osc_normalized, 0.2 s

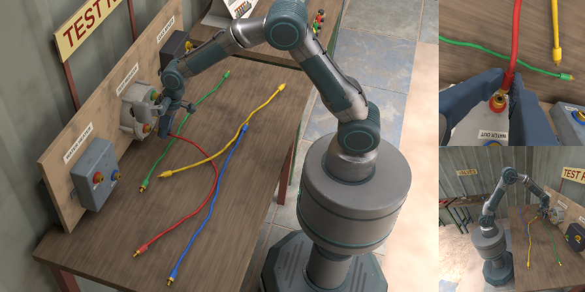R 636 111 90, 21 11 -97, -5 99 11, 16. Base. Camera 58 1132 1259, 24 -64 -73, -94 -34 0

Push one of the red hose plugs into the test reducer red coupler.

[0.046, 0.000, 0.001, 0.000, 0.000, 0.000, 1.00, 0.000, 0.000, 0.000]
